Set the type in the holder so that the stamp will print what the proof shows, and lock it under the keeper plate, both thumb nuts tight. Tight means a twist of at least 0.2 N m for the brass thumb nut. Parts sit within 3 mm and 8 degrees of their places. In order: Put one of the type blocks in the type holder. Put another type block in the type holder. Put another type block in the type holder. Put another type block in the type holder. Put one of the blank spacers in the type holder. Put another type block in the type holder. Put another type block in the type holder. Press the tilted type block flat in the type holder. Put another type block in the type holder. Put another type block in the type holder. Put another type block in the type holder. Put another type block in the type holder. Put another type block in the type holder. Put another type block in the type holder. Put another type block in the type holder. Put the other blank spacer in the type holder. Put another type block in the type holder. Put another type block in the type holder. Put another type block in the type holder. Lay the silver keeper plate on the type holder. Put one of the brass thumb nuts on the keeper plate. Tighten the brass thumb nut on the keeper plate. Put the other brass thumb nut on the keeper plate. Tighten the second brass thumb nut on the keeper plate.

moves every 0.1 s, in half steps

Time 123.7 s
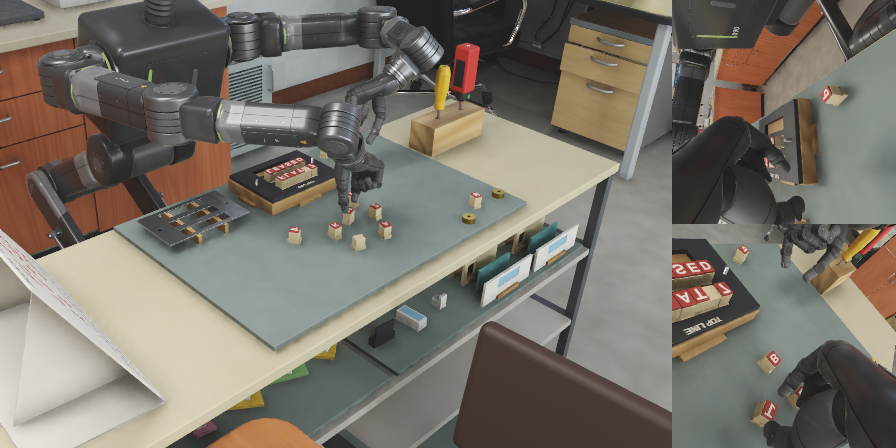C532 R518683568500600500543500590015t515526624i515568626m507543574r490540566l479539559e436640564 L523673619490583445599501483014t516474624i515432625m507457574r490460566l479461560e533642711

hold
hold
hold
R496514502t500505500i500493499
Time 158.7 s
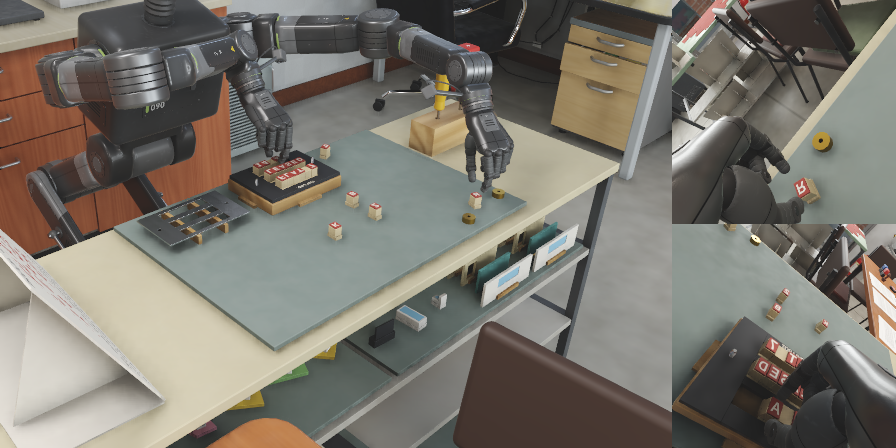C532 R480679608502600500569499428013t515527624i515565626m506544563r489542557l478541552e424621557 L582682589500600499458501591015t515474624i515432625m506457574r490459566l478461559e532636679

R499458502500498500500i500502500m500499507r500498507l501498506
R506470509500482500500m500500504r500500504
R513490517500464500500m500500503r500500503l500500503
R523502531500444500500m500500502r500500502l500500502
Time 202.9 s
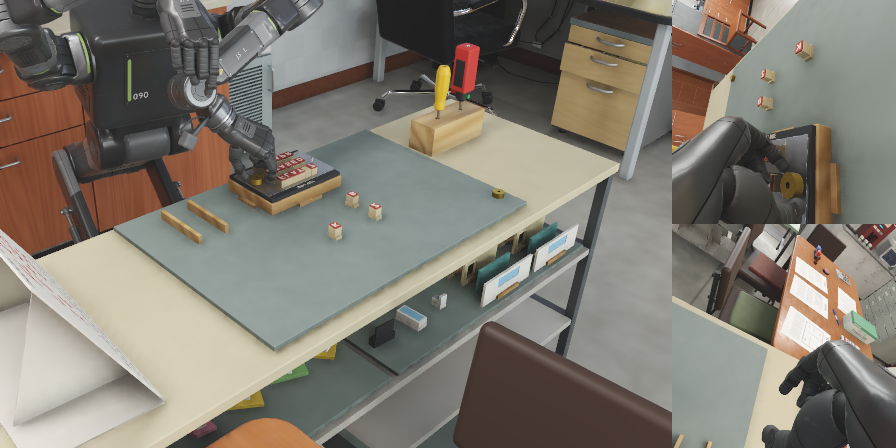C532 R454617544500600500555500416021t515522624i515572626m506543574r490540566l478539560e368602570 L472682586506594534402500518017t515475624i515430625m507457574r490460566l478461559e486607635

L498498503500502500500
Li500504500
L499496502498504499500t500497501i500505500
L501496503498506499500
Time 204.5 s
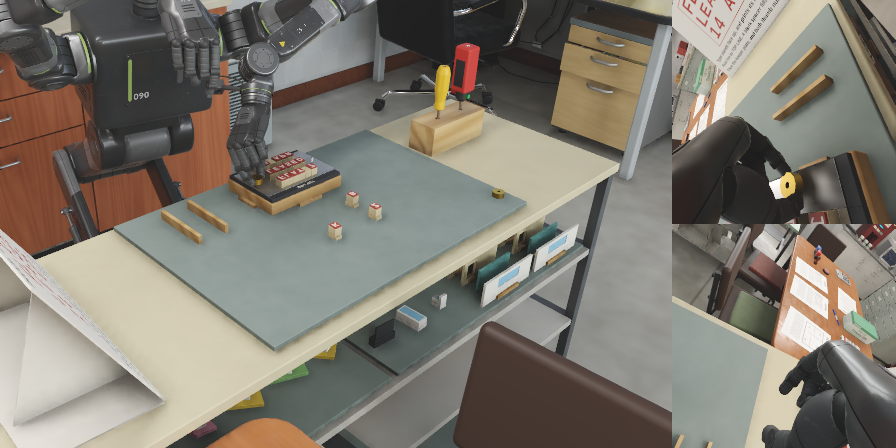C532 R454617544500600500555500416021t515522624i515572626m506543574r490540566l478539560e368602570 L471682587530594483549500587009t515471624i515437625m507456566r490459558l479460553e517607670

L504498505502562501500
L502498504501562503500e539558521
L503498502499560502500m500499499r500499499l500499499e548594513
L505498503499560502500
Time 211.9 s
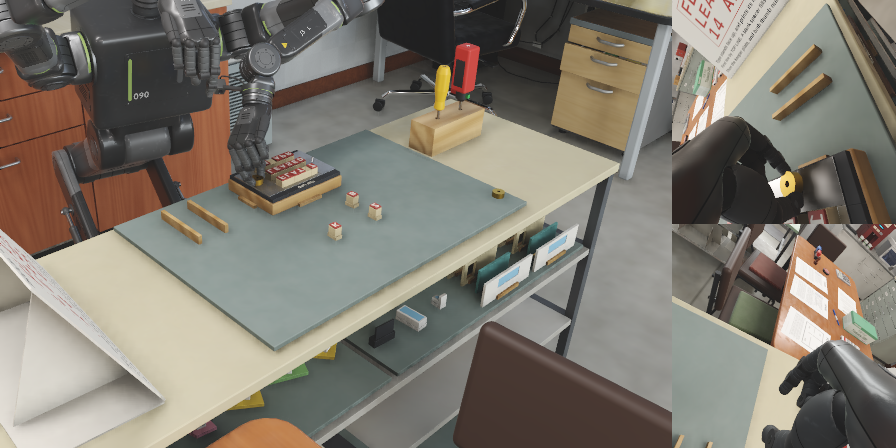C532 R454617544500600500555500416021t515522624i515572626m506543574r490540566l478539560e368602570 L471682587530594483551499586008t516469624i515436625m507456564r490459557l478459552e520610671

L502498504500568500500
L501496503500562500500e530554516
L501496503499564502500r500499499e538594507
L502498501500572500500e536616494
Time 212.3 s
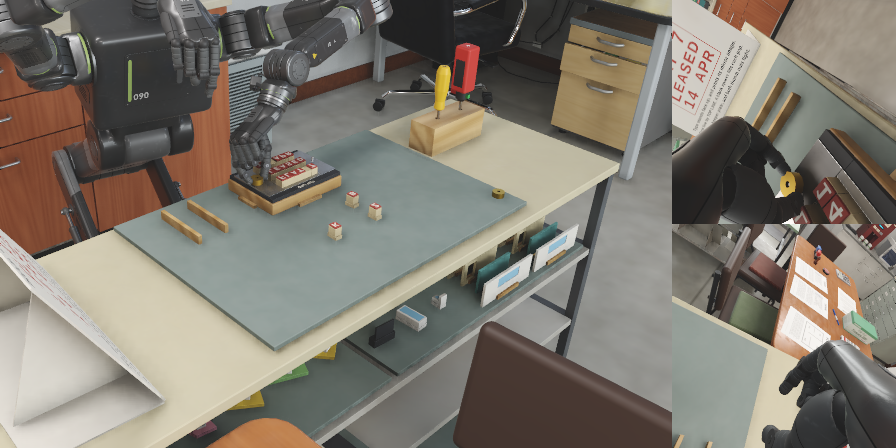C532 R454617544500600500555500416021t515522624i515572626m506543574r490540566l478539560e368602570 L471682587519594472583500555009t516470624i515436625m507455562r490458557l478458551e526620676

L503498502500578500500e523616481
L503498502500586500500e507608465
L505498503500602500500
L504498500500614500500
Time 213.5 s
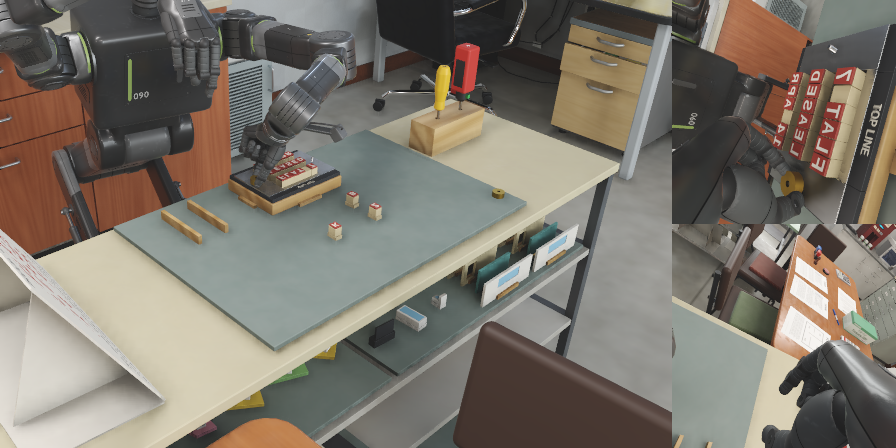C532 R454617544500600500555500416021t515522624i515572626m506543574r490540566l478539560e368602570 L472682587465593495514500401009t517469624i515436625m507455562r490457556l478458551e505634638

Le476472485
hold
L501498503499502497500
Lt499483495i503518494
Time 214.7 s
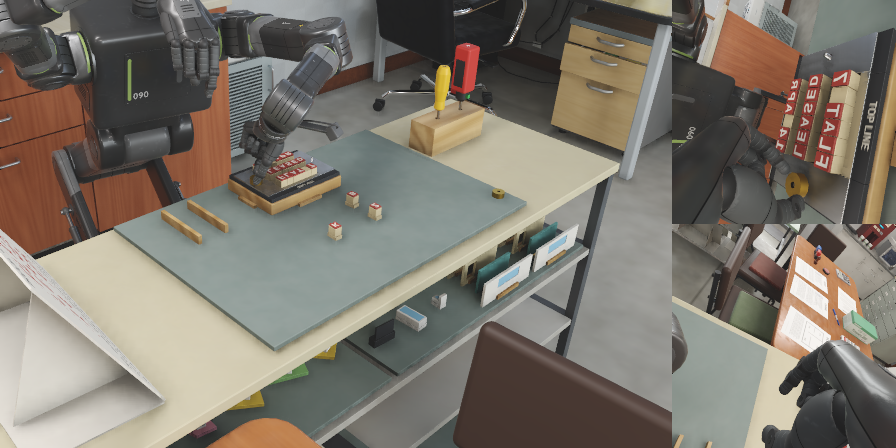C532 R454617544500600500555500416021t515522624i515572626m506543574r490540566l478539560e368602570 L472679587466594496511500401014t516473625i515432625m507455562r490457556l478458551e503629638

L499482506498420499500m500501504r500500503l501502502e553486551
L498494508500390500500m500501506r500501504l500501503
L497496510500380500500m500500506r500503504l501502506
L495496509499378502500m499500506r500502505
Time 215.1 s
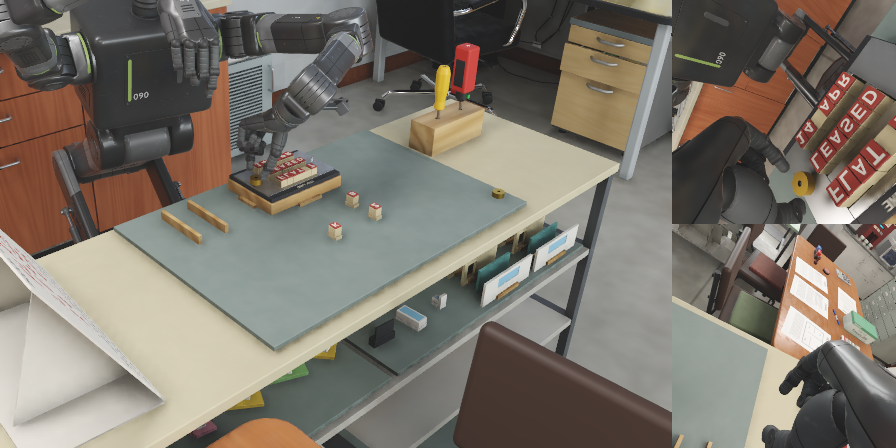C532 R454617544500600500555500416021t515522624i515572626m506543574r490540566l478539560e368602570 L472678587477594477570499428017t516476625i515430625m507456568r490459560l478460555e516627652

L491496506499376502500m499500506r500501505l500500503
L491498504499380502500l500500502e543474599
Re503502499 L492496502499384502500l500500502e520446582
L492496502497392501500r500500502
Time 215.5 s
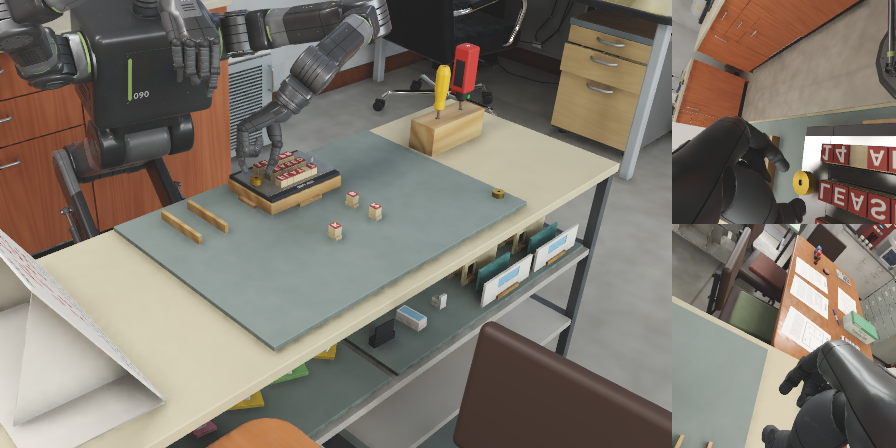C532 R454617544500600500555500416021t515522624i515572626m506543574r490540566l478539560e368602570 L472677587502594467600499504018t516476625i515430625m506457573r490460565l478461559e524621671

L493498500496406502500m500500501e473406540
L491496499497416501500
L491496499499428502500
L493498500500448500500e407386488
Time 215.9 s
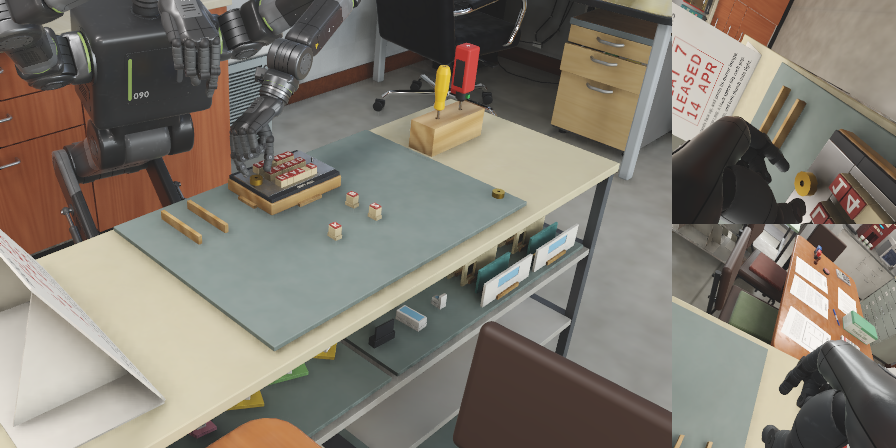C532 R454617544500600500555500416021t515522624i515572626m506543574r490540566l478539560e368602570 L471677587520594473581500559017t516476625i515430625m506457574r490460566l478461559e514599676

L497498501498464499500
L500498500498472499500
L499498502500474500500e434452485
L499498502500474500500e458476488
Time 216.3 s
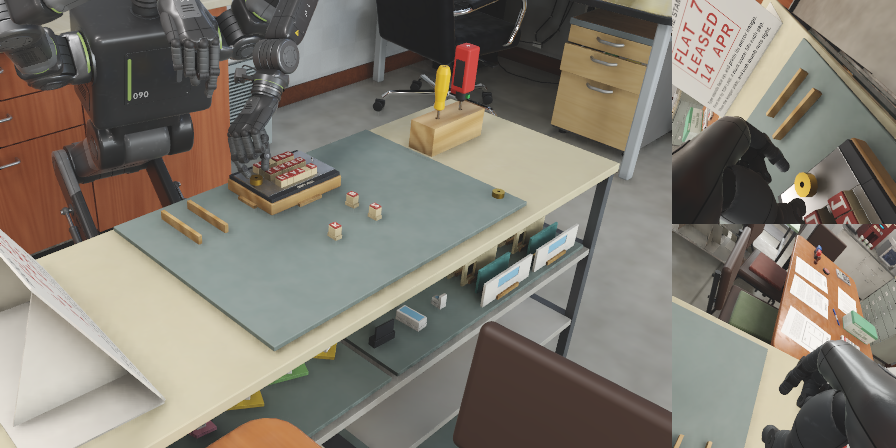C532 R454617544500600500555500416021t515522624i515572626m506543574r490540566l478539560e368602570 L471677587526594478565500576017t516476625i515430625m506457574r490460566l478461559e497584673

L499498502500474500500e470484491
L500498500500472500500e480492490
L498498499500472500500
L496498500500468500500e519518488
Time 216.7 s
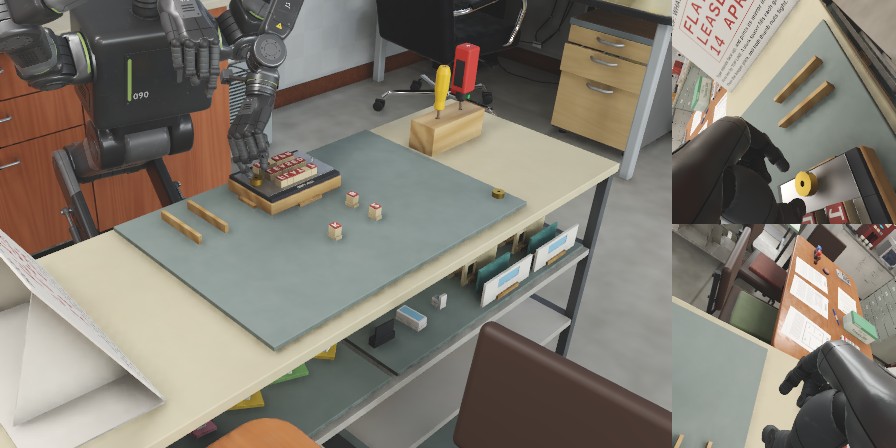C532 R454617544500600500555500416021t515522624i515572626m506543574r490540566l478539560e369602570 L471677587529594483550500586017t516476625i515430625m506457574r490460566l478461559e493582671

L497498498500446500500e530532478
L499498497498422499500e511528460
L499498495498404499500e497534435
L498496492498394499500e497550416
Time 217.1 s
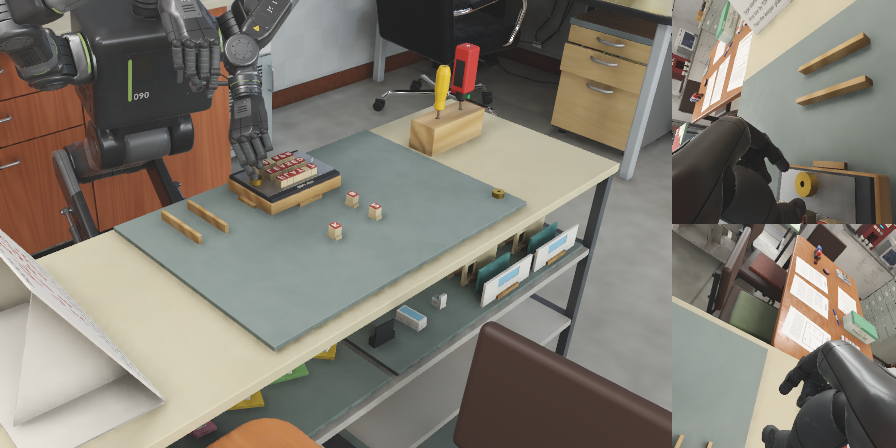C532 R454617544500600500555500416021t515522624i515572626m506543574r490540566l478539560e369602570 L471677587534594498504500600017t516476625i515430625m506457574r490460566l478461559e496587664

L499498495500386500500e502576401
L502500497502380501500e483576398
L505502499503378499500
L504504500503378499500
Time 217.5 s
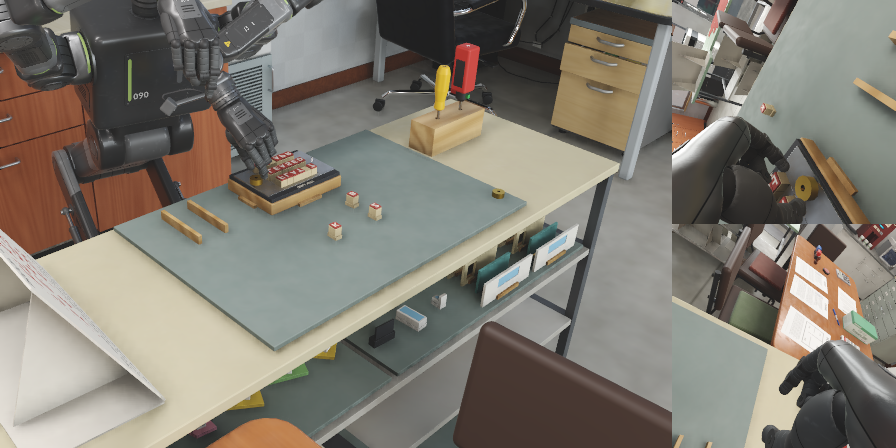C532 R454618544500600500555500416021t515522624i515572626m506543574r490540566l478539560e368602570 L472677586524594523430500571017t516476625i515430625m506457574r490460566l478461559e493600646

L502508501501392498500e441530439
L502518501501420498500e460530454
L502520501501450498500e477526469
L501516503500478500500e491516485
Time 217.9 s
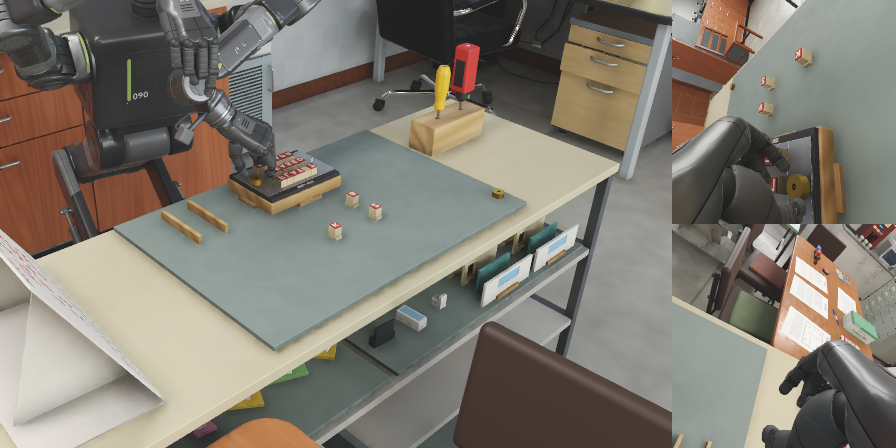C532 R454617544500600500555500416021t515522624i515572626m506543574r490540566l478539560e368602570 L472680586507594533402500520017t516476625i515430625m506457574r490460566l478461559e485605636

L502512504
L501504503
L501498503500500500500
hold
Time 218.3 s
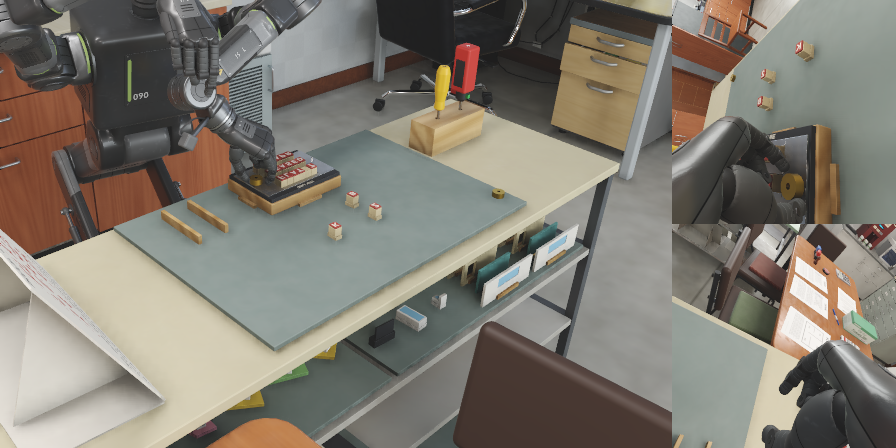C532 R454617544500600500555500416021t515522624i515572626m506543574r490540566l478539560e368602570 L472682586506594534402500517017t516476625i515430625m506457574r490460566l478461559e485606636

hold
L499498502t500497500i500503500
L496498502500502500500t499494500i500505500
Li500505500
L498498503500504500500t500495500i500505500
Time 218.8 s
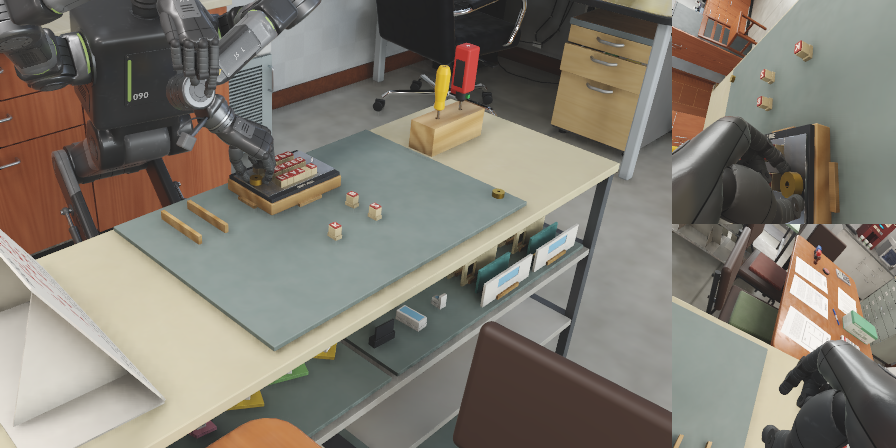C532 R454617544500600500555500416021t515522624i515572626m506543574r490540566l478539560e368602570 L471682586507594534402500518011t515472625i515434626m506457574r490460566l478461559e484606635

L501498503500506500500t501495498i501506498r500500499
L501498503500516500500t501488496i502513496m500500497r500500497l501500498
L498498503499552502500t501482494i503518494
L495498504499592502500t501481494m500500497r500500497l501500497e541474541
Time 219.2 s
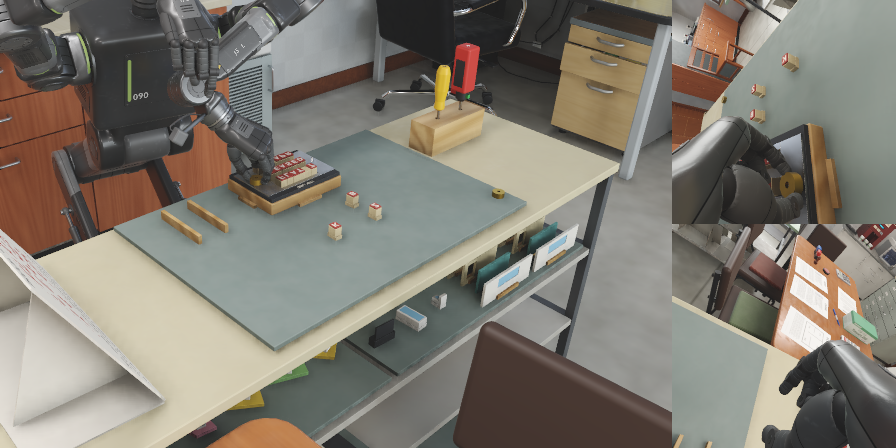C532 R454618544500600500555500416021t515522624i515572626m506543574r490540566l478539560e368602570 L471682586514594531409500542009t515470624i516436625m506457572r490460564l479461558e486605637

L494498506500614500500t502480494i503518494m500500497r500500497
L495498509500620500500m500500497r500500497l500500498
L496498507499620502500m500500497r500500497l500500498e586494578
L498498508499622502500m500500497r500500497l500500498e592510587
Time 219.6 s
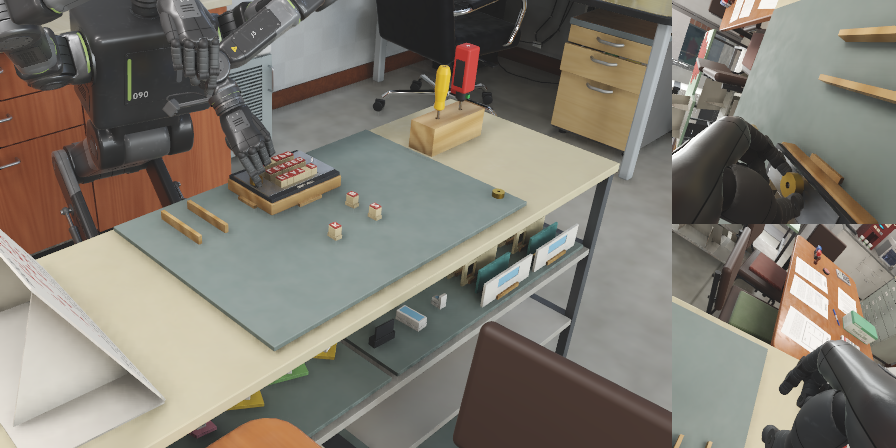C532 R454617544500600500555500416021t515522624i515572626m506543574r490540566l478539560e368602570 L471682587533594510471500596009t516470624i516437625m506457568r491460560l479460555e500601650

L498498511499620502500e594524592
L499498509499618502500i502517494m500500497r500499498l500499498e589538592
L500498507499598502500e564528576
L500498507499578502500e535512554
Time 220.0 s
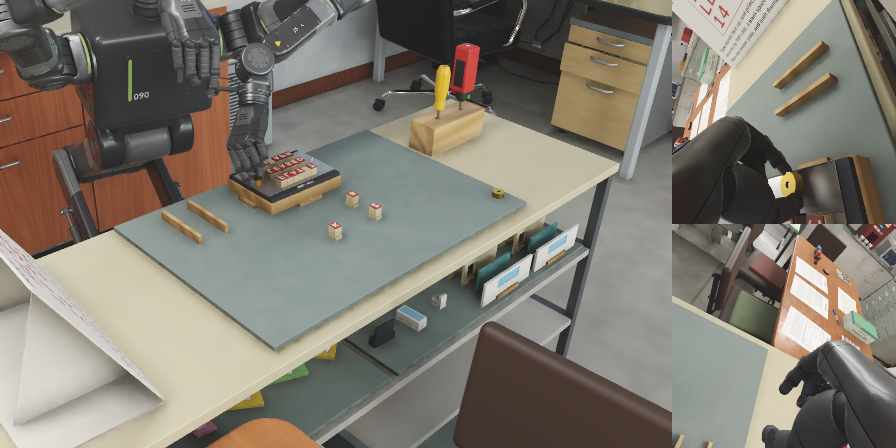C532 R454618544500600500555500416021t515522624i515572626m506543574r490540566l478539560e368602570 L471682587531594485543500590008t516470624i516436625m506457565r491459558l479460553e516606668

L501498505500564500500m500499498r499499498l500499498
L502498504500562500500
L501498503499560502500e537554520
L501496503499558502500m500499499r500498499e547588512
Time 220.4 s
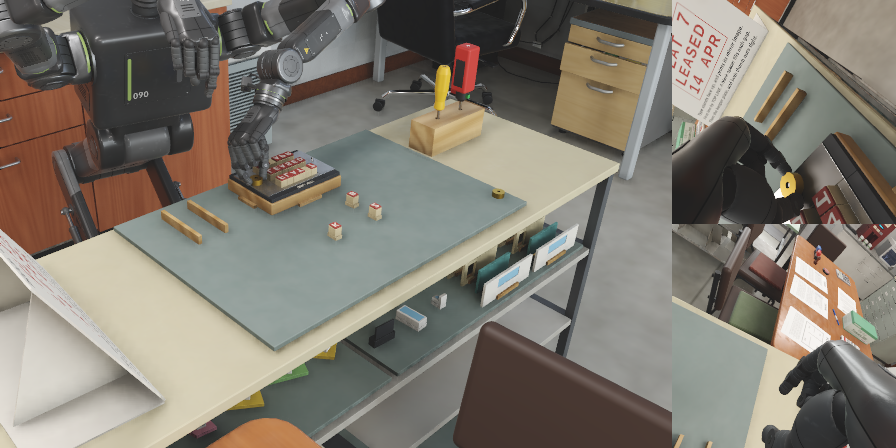C532 R454617544500600500555500416021t515522624i515572626m506543574r490540566l478539560e368602570 L471682587522594474577500564009t516470624i516437625m506455563r490459556l478459551e521610675

L502498504500560500500
L502498504500562500500
L503498502500572500500
L503498502500582500500
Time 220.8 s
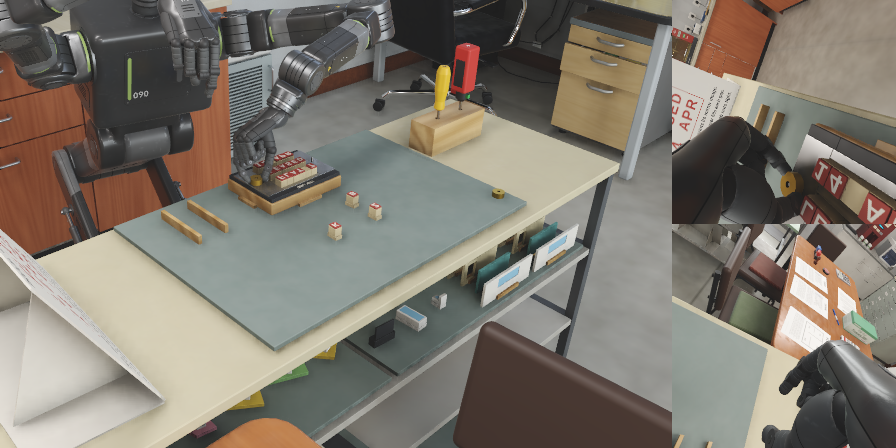C532 R454617544500600500555500416021t515522624i515572626m506543574r490540566l478539560e368602570 L471682587508594467597500523009t516470624i516436625m506455562r490457556l478459551e527627675

L503498502500590500500
L504498500500602500500e478546428
L505498499500616500500
L504498498500622500500e443520393
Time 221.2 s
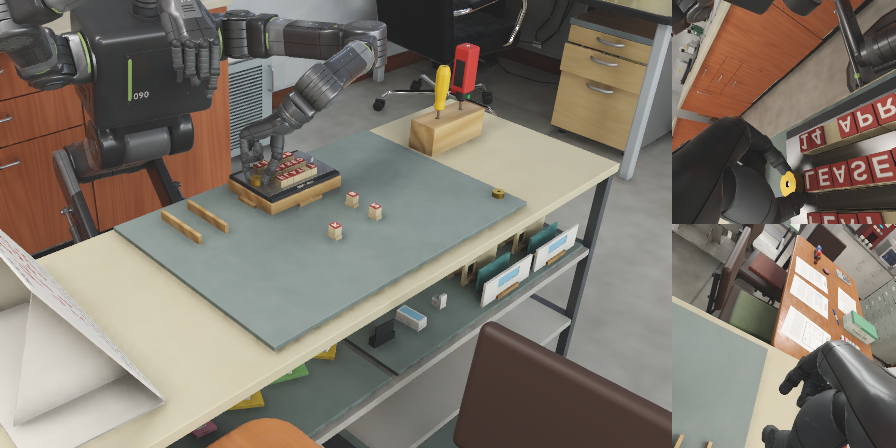C532 R454618544500600500555500416021t515522624i515572626m506543574r490540566l478539560e368602570 L472682587484594470588500453009t516469624i516436625m506455562r490457556l478459551e524637662

L504498498498624499500
L502498497499622497500e417498391
L500498496502608497500
L498498499502566497500
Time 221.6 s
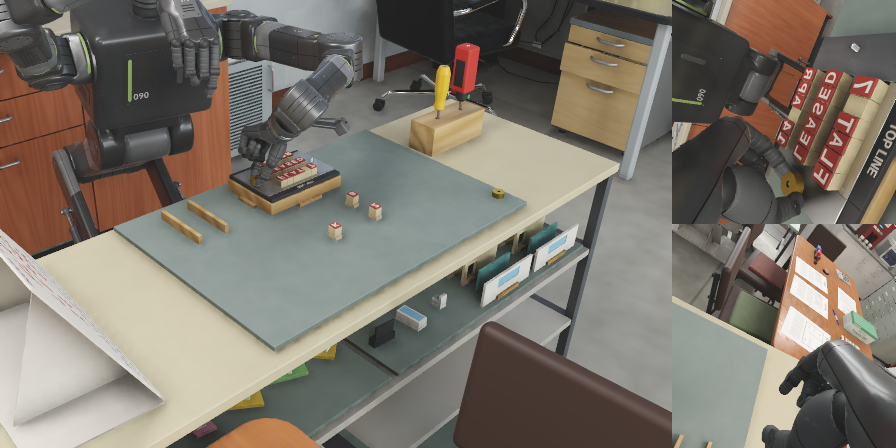C532 R454617544500600500555500416021t515522624i515572626m506543574r490540566l478539560e368602570 L472682587466594490531500405009t516470624i516436625m506455562r490457556l478459551e511638642

hold
hold
hold
Lt500483494i502516494
L499498502t500492498i501508498
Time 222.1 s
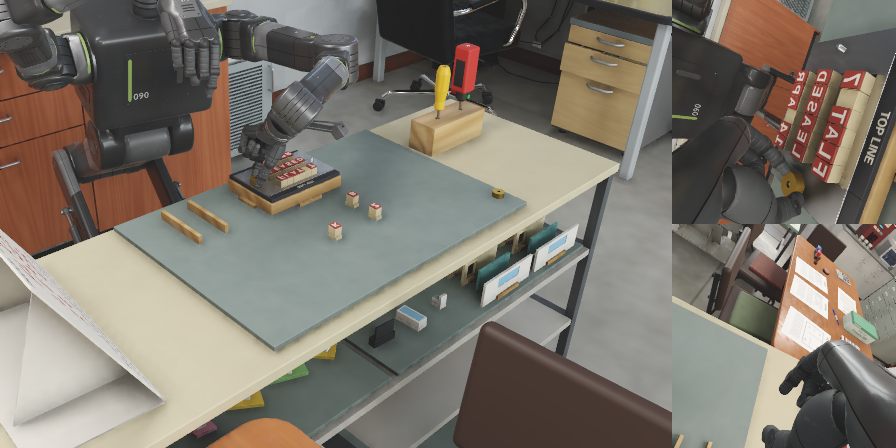C532 R454617544500600500555500416021t515522624i515572626m506543574r490540566l478539560e368602570 L472682587466594491526500403009t517470624i516436625m506455562r490457556l478459551e508639640

L499496502t500501500i500499500
L499492502499498497500t500501500
L498478503501492498500t500501500i500498500
L500468504501480498500t500502500i500498500
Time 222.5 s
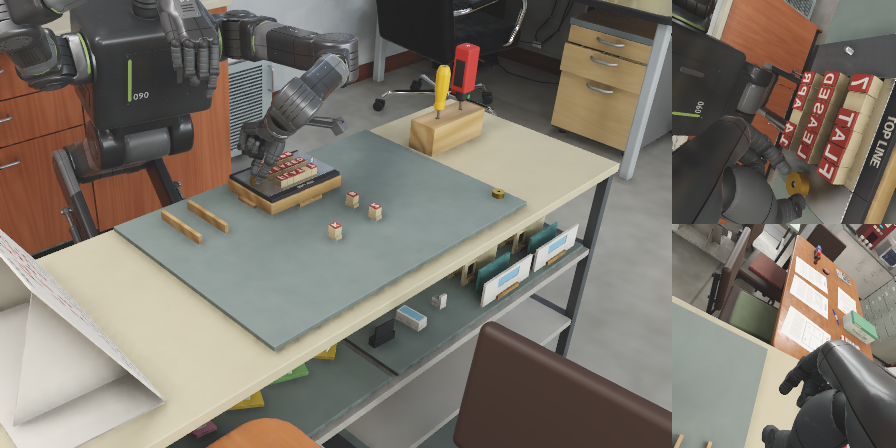C532 R454617544500600500555500416021t515522624i515572626m506543574r490540566l478539560e368602570 L471680587467594490530501404012t517472624i516434625m506455562r490457556l478459551e508638640

L500474504498444499500t500503500i500496500e538488542
L499488506498406499500t499504500i500497500m500501505r500502504l500500503e565492575
L497496510500384500500m500502507r500501504l500501503e574492597
L495496509501380503500t499502500m500501508r500502507l501502506e569492603
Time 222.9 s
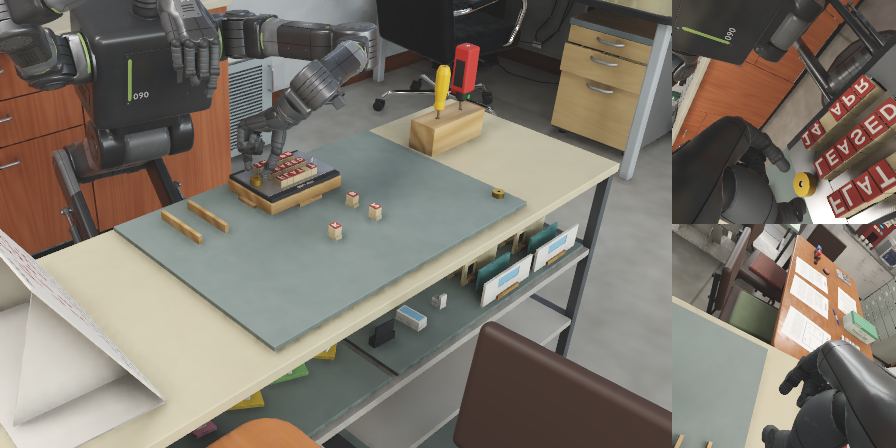C532 R454617544500600500555500416021t515522624i515572626m506543574r490540566l478539560e368602570 L471678587481594473581499441017t516476624i516431625m506456568r490459559l478459554e519635653

L494496506499380502500i499500500m500500506l500501504e555480602
L492498505499380502500i499500500m500500502r500500504l500500503e540468595
L492496502499392502500t499500500m500500502r500500502l500500502e523454577
L492498502499404502500m500500502r500500502e504436554
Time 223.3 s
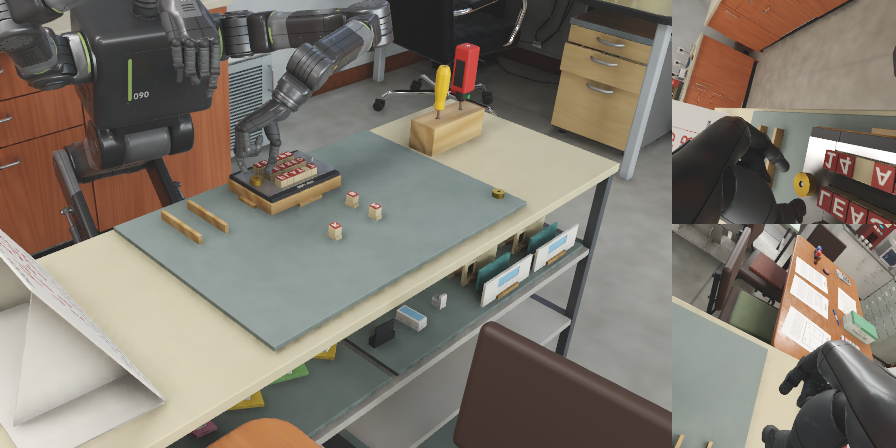C532 R454617544500600500555500416021t515522624i515572626m506543574r490540566l478539560e368602570 L471677587506594467599499515018t515476625i515430625m506457572r490459564l478460558e527629672

L493498500497414501500
L494498499497424501500m500500502r500500502l501500501
L494498499497432501500e464412506
L494498499500436500500
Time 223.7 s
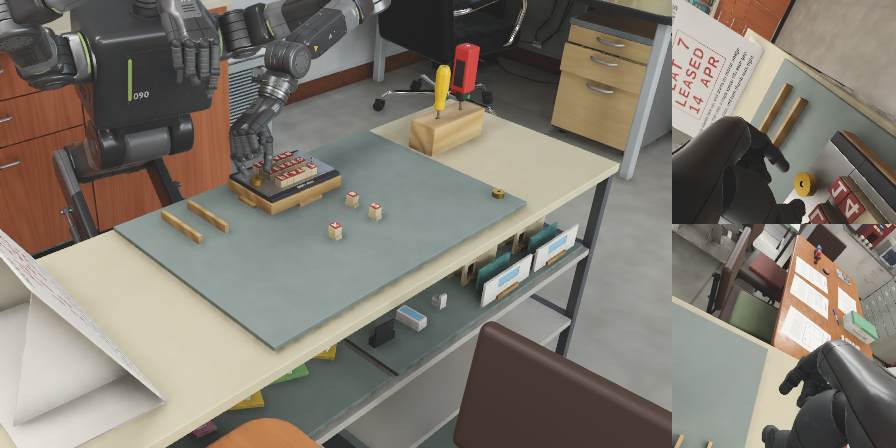C532 R454618544500600500555500416021t515522624i515572626m506543574r490540566l478539560e368602570 L471678587521594474578500563018t515476625i515430625m506457574r490459566l479460559e523613676

L495496501500436500500e462440486
L495496501500434500500e481484474
L497498498500430500500e492514460
L497498493497424501500e490522447
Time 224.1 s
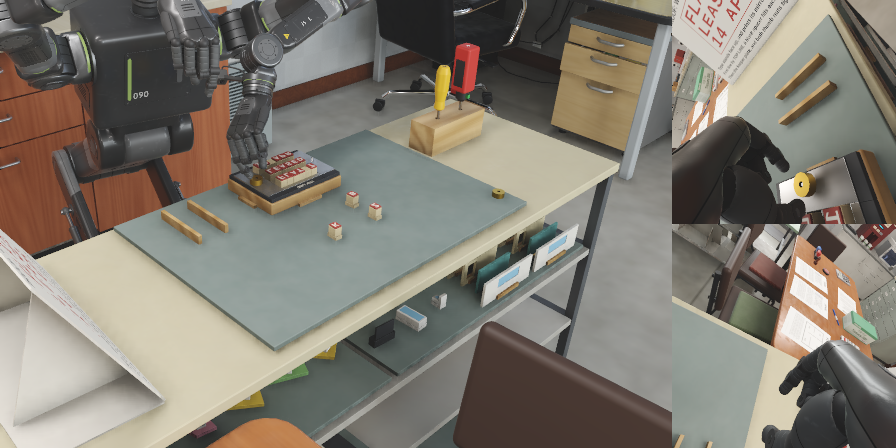C532 R454617544500600500555500416021t515522624i515572626m506543574r490540566l478539560e368602570 L471677587531594487542499591018t515476625i515430625m506457574r490459566l479460559e518606672

L499498495498408499500
L497496493498392499500
L497496493498382499500e410466405
L499496495500378500500
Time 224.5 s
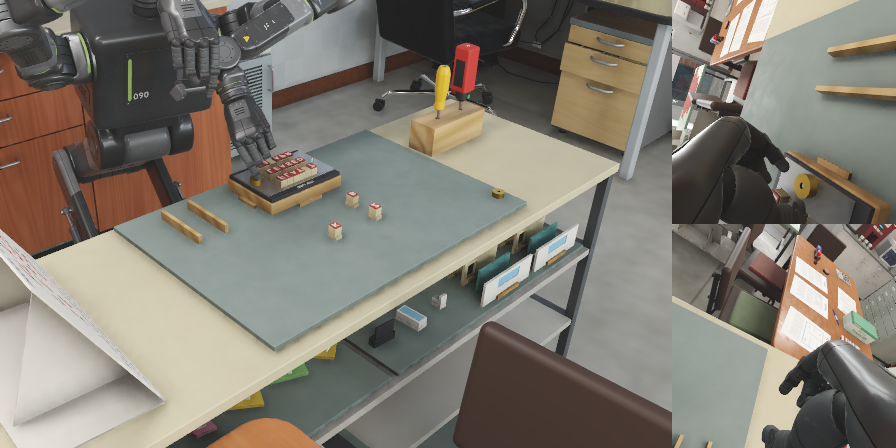C532 R454617544500600500555500416021t515522624i515572626m506543574r490540566l478539560e368602570 L471677587532594510469500595018t515476625i515430625m506457574r490459566l479460559e507604656

L503496495501378498500e407490415
L504500498503380499500
L505502499503380499500e428522430
L506506501501382498500
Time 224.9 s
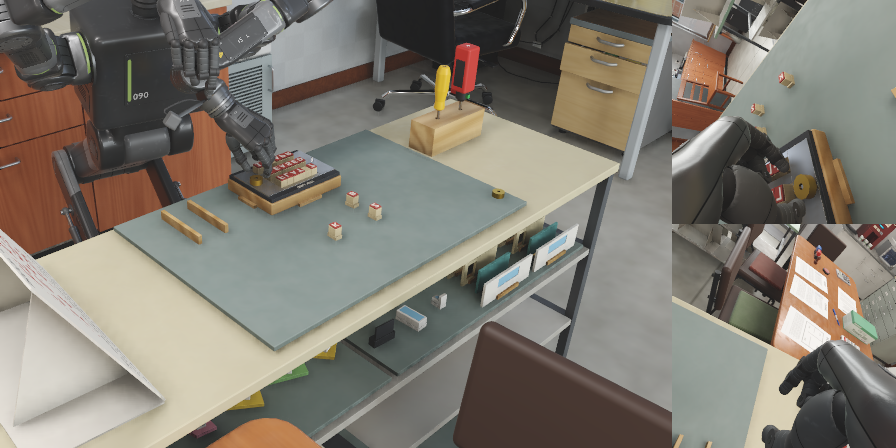C532 R454617544500600500555500416021t515522624i515572626m506543574r490540566l478539560e369602570 L472678586513594531408500540018t515476625i515430625m506457574r490459566l479460559e491604641

L503514502501408498500
L502520504500440500500
L502518504500470500500e491518485
L501514503500488500500e494510491
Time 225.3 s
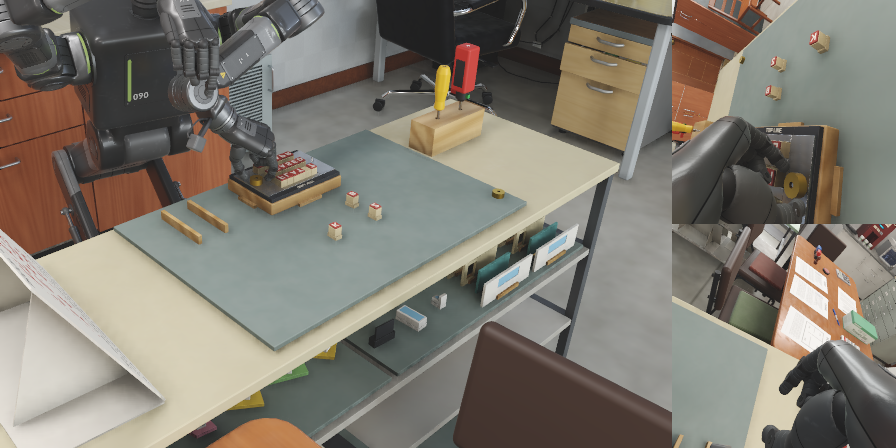C532 R454617544500600500555500416021t515522624i515572626m506543574r490540566l478539560e368602570 L471681587501594534400500503018t515476625i515430625m506457574r490459566l479460559e486610634

Le495502497
hold
hold
hold
L501498503500502500500t500497500i500503500
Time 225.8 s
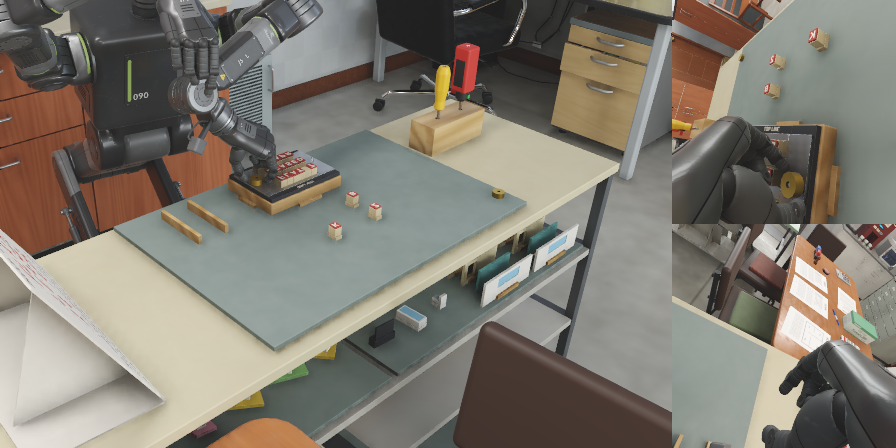C532 R454617544500600500555500416021t515522624i515572626m506543574r490540566l478539560e368602570 L471682586501594534400500503018t515476625i515430625m506457574r490459566l479460559e486610634

Lt500494500i500505500
L501498505500502500500i500505500
L500498504500504500500t500495500i500505500
L501498503500506500500t501493498i501506498m500500499r500500499
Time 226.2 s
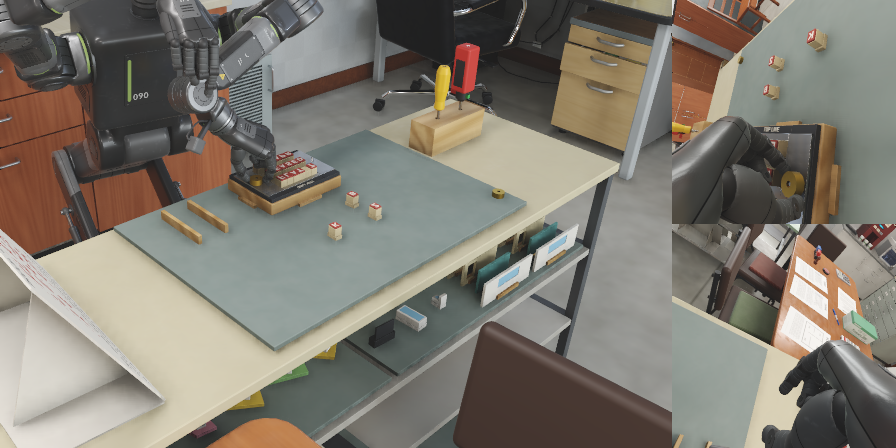C532 R454617544500600500555500416021t515522624i515572626m506543574r490540566l478539560e368602570 L471682587502594534400500505011t515472625i515434626m506457574r490459566l479460559e486610634

L501498503500514500500t501486496i502514496m500500497r500500497l500500498
L498498503499552502500t502481493i503519493
L495498504499592502500m500500497r500500497l500500497
L494498506500612500500t501480494i503519494m500500497r500500497e547468550
